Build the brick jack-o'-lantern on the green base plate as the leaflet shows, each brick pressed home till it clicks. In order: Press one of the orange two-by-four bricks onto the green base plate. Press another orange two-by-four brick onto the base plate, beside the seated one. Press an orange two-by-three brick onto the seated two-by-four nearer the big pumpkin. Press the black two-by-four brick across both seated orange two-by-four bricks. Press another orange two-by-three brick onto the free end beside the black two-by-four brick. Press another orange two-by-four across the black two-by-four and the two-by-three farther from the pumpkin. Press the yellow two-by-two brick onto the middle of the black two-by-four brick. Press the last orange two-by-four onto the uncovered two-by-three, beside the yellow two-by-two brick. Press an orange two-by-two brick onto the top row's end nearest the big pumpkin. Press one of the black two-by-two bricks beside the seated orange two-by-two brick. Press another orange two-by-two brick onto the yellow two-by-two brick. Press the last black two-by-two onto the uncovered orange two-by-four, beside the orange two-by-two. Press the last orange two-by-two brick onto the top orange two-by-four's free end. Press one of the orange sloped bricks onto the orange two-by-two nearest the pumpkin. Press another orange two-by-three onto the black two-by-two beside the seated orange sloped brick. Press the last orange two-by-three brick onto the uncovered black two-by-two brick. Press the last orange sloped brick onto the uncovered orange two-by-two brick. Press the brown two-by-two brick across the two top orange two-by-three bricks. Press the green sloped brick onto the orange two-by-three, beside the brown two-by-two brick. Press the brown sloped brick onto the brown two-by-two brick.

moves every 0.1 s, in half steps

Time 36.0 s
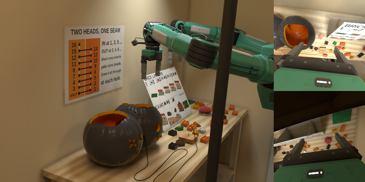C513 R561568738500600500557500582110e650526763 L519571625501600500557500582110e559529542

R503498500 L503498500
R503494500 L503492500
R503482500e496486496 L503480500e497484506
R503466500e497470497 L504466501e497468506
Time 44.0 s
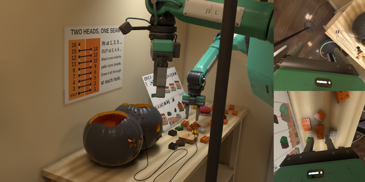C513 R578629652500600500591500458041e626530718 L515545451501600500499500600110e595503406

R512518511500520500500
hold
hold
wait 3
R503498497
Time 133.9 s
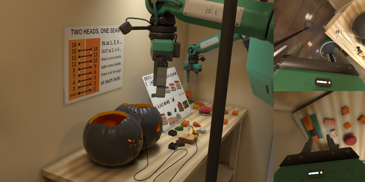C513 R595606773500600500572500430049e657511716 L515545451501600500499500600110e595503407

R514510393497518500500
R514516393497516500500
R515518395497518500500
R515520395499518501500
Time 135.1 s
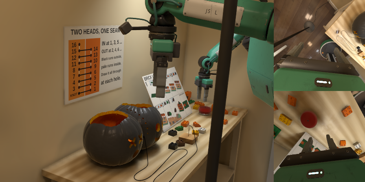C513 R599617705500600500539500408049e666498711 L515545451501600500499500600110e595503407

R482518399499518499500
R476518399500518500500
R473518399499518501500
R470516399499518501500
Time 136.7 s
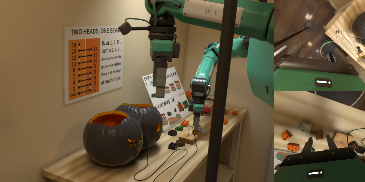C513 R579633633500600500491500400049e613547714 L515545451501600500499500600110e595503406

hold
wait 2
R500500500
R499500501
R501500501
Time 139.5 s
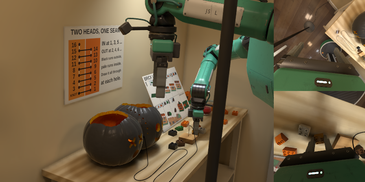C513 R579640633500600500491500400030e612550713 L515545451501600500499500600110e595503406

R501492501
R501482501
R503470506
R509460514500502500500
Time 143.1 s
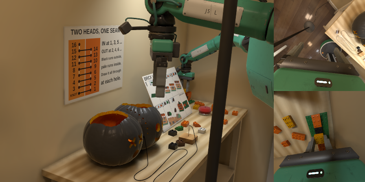C513 R585622782501600502418500558030e639523719 L515545451501600500499500600110e595504407

hold
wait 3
R501498499
hold
hold
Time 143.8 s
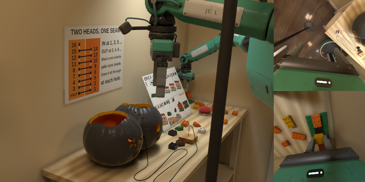C513 R585621782501600502418500558030e639523719 L515545451501600500499500600110e595503407

hold
hold
R503496497
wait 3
R501508499496500502500
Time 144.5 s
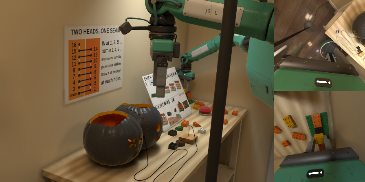C513 R585621782501600502418500558030e639523719 L515545451501600500499500600110e595503407

R500520500494500503500
R501524501497500503500
R503520503
R504512501
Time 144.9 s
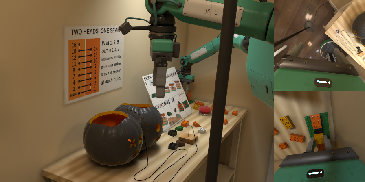C513 R585626783499600499418500557030e636526719 L515545451501600500499500600110e595503407

R503506500
R501504499
R501506499
R501510499
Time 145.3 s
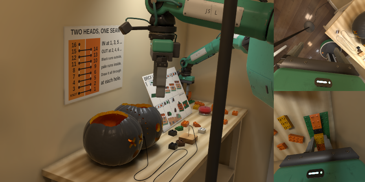C513 R585628783499600499418500558030e635527719 L515545451501600500499500600110e595503407

R501516499
R501524499
R501530499
hold
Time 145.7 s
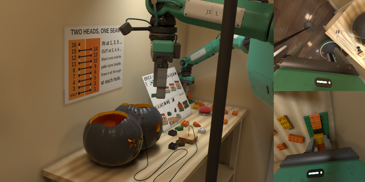C513 R585628783499600500418499558031e634528719 L515546450501600501499499600110e595503406

hold
R503524497
R503518497
hold
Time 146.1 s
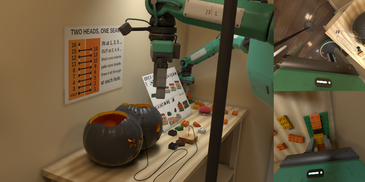C513 R585628783499600500418499558030e635528719 L515546450501600500499500600110e595504407

R503516497
hold
hold
R503504497
R503494497
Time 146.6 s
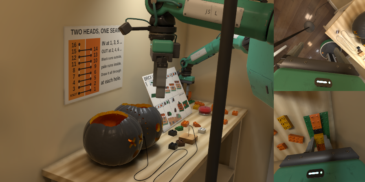C513 R586628783499600500418500557030e635527719 L515545451501600500499500600110e595504407

R503492500
hold
hold
R503498497
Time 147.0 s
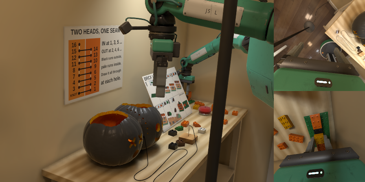C513 R586627783499600500418500557030e636527719 L515545451501600500499500600110e595503407

R501502499
R501506499
R501510499
R501512499
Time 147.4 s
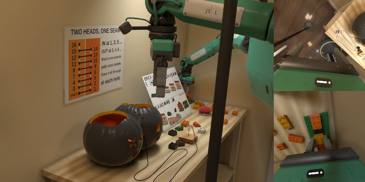C513 R586628783499600500418499558030e635527719 L515545451501600500499500600110e595503407

R501520499
R501526499
hold
hold
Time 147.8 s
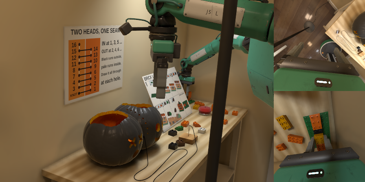C513 R586629783499600500418499558030e634528719 L515545450501600500499500600110e595503407

R501516499
R501510499
R501508499
hold
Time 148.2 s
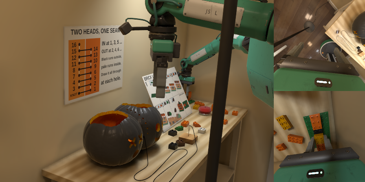C513 R586629783499600500418499558030e635528719 L515545451501600500499500600110e595504407

hold
R501500501500500500500
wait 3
R501498499
hold
hold
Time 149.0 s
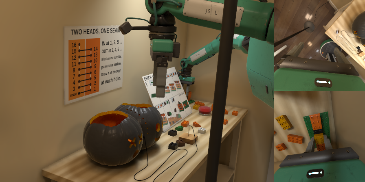C513 R586629783499600500418499558030e635528719 L515545451501600500499500600110e595503407

hold
R501498499500500500519
hold
hold
hold
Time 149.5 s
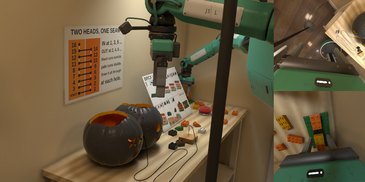C513 R585629783499600500418499558049e635528719 L515545451501600500499500600110e595503407

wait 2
R503498497
R504486496500498500500
R506466497
R514458491500492500500
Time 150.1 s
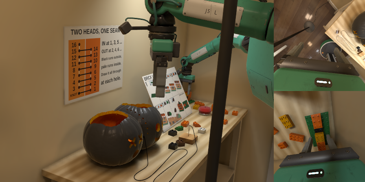C513 R586625783499600500417499556049e636526719 L515545451501600500499500600110e595503407

R526462483500480500500
R544470475500466500500
R560476468500454500500
R569482460499446499500
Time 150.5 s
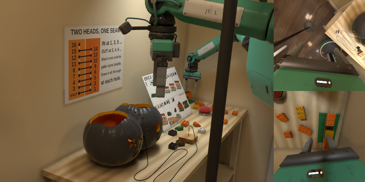C513 R597619777500600500405500530049e646515718 L515545451501600500499500600110e595503407

R573492459499442499500
R566510463500440500500e541474491
R553530469500442500500e527494495
R536542479499442499500e508510500
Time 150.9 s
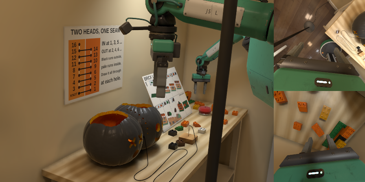C513 R610624770500600500401500486049e655508716 L515545451501600500499500600110e595504407

R521542489499442499500
R510536495500448500500
R506526497500456500500
R503514497500472500500
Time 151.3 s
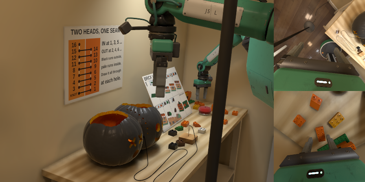C513 R611631769500600500413500451049e654512717 L515545451501600500499500600110e595504407

hold
hold
R501498499500500500500
R497512497
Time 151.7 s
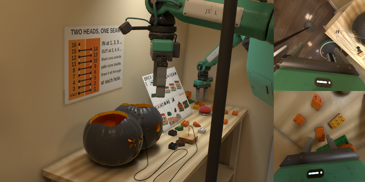C513 R611632769500600500414500449049e654512717 L515545451501600500499500600110e595504407

R491526498
R494532497
R499530499
R501522499
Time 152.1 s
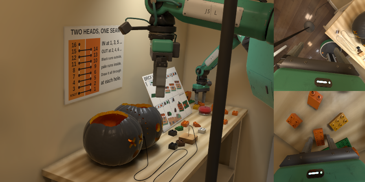C513 R610639769501600499414500449049e649516718 L515545451501600500499500600110e595504407

R501512499
hold
hold
R501498499501500501460
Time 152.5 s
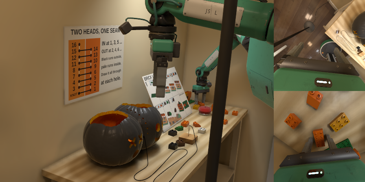C513 R610640769500600500414500449048e648517718 L515545451501600500499500600110e595504407

R501498499501500501460
R503498497500500500463
hold
R501498499
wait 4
R501490499
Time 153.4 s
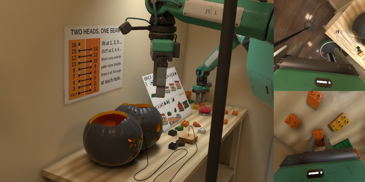C513 R610640769500600500414500449030e648517718 L515545451501600500499500600110e595504407

R501482499
R501468499
R500454500500502500500
R497446500500514500500
